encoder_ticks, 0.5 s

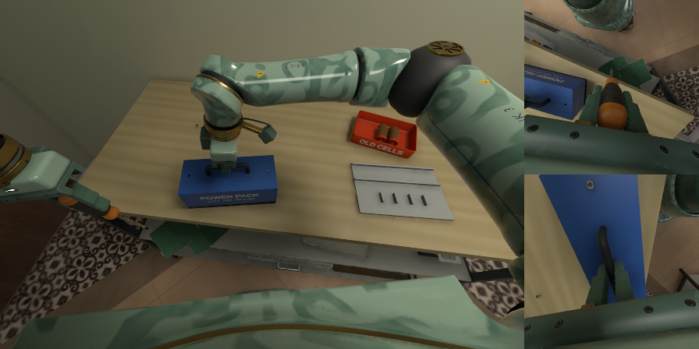R joints 93 8 -94 94 -123 95 149, 428 55 124, 1 12 -99, -100 2 -1, 11. L joints 61 81 -49 139 -116 106 -162, 320 285 185, -1 -20 -98, 7 98 -20, 29. Torso joints 320. Base. Camera 143 -6 522, 54 -5 -84, -9 -100 0
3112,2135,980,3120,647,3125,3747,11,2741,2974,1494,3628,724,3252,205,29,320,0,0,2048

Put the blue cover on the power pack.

3113,2132,980,3110,650,3126,3739,1,2741,2975,1494,3628,724,3252,205,0,320,0,0,2048
